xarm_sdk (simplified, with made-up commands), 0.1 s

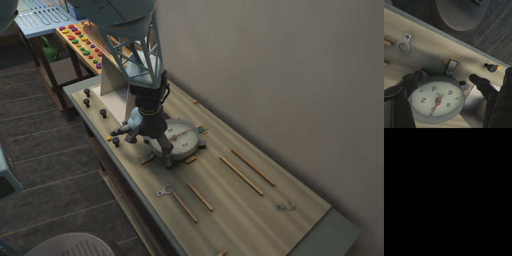R 511 -51 98, -4 15 -99, -34 93 15, 110, tips 0 -72 177, 30 125 157, 0 62 178, -30 124 158. Camera 268 -574 722, 46 56 -69, 78 -63 1
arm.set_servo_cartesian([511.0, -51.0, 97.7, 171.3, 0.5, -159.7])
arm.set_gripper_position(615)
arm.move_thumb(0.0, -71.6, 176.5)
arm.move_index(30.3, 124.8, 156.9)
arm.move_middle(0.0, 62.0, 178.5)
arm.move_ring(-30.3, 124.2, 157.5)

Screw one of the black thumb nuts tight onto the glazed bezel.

arm.set_servo_cartesian([497.8, -16.0, 97.4, 171.0, 0.1, -157.0])
arm.set_gripper_position(522)
arm.move_thumb(0.0, -63.5, 176.0)
arm.move_index(30.3, 125.0, 157.2)
arm.move_middle(0.0, 50.9, 177.9)
arm.move_ring(-30.3, 124.5, 157.5)
